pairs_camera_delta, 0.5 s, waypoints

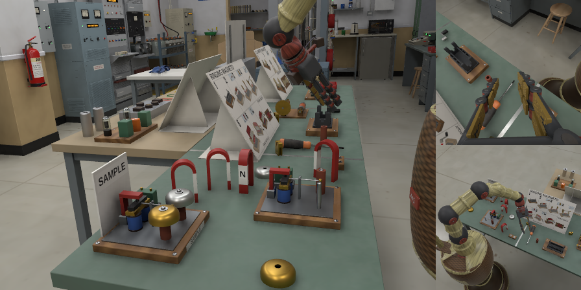R 329 -132 1144, 61 59 52, 44 29 -85, 43. Base. Camera 400, -5 -95 -31

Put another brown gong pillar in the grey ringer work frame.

position x=+20 y=-9 z=+86 rotation rx=+2.4 ry=-36.1 rz=-17.5 | base forward=+0 left=+0 turn_left=+0.0
